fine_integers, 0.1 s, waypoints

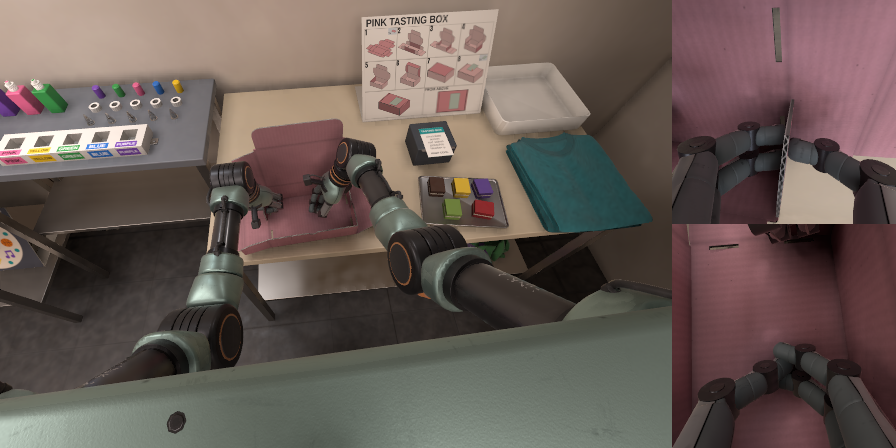R 579 -10 17, 2 44 -90, 100 1 2, 0, tips 0 -1 141, 12 -1 144, -12 -7 138. L 595 124 25, 29 -12 -95, 4 99 -11, 0, tips 0 11 128, 12 -5 130, -12 -5 130. Base. Camera 112 -8 747, 49 -6 -87, -13 -99 0
57886,-1035,1663,-19666,-19883,-4751,0,0,-55,14118,1152,-100,14401,-1151,-670,13822,59528,12445,2456,302,28350,-1718,0,0,1050,12825,1151,-452,13048,-1152,-550,12993,0,0,0

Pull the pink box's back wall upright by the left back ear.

57008,-1457,-517,-19553,-19821,-4546,0,0,1838,12926,1152,-1754,13418,-1151,-1622,13550,59503,12479,1455,236,28493,-1764,0,0,315,12387,1151,356,12457,-1151,193,12669,5,-8,-5
